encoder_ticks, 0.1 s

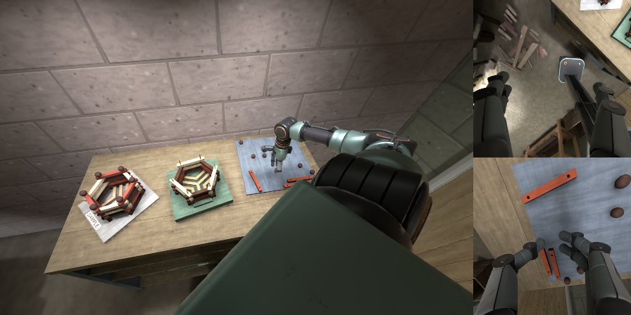R joints -18 65 88 67 -72 43, 346 -556 985, -1 3 -100, 71 -71 -3, 21, tips 0 -20 145, 12 19 147, -12 18 147. L joints 5 146 117 -35 73 -75, 380 351 1441, 0 0 -100, 0 -100 0, 126, tips 0 75 145, 12 -74 147, -12 -74 147. Torso joints 925. Base. Head -45 50. Camera 107 -56 1683, 45 -45 -77, -71 -71 0
1838,2784,3053,2811,1234,2536,21,0,-20,145,12,19,147,-12,18,147,2110,3710,3374,1646,2884,1195,126,0,75,145,12,-74,147,-12,-74,147,925,0,0,2048,1537,2618

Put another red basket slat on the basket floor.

1741,2838,2987,2894,1346,2412,21,0,-19,145,12,19,147,-12,18,147,2109,3710,3374,1646,2884,1195,126,0,75,145,12,-74,147,-12,-74,147,925,0,0,2048,1538,2617
